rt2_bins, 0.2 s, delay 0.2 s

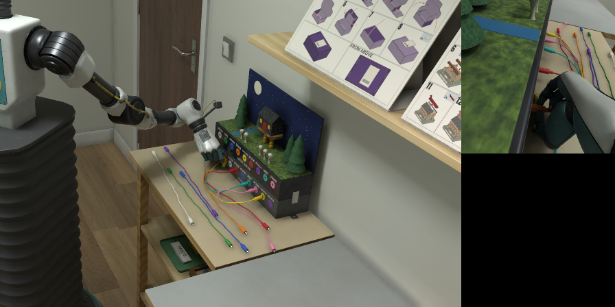R 479 -523 27, 27 -35 -90, -79 -62 1, 0, tips 14 37 106, 18 57 109, 6 45 63, -10 43 56, -22 41 51. Base. Camera -1310 -1097 1067, 84 25 -47, 33 -94 8

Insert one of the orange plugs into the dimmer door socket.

0 128 128 128 128 128 128 227 128 125 129 127 130 129 128 128 131 128 128 129 128 127 130 128 128 128
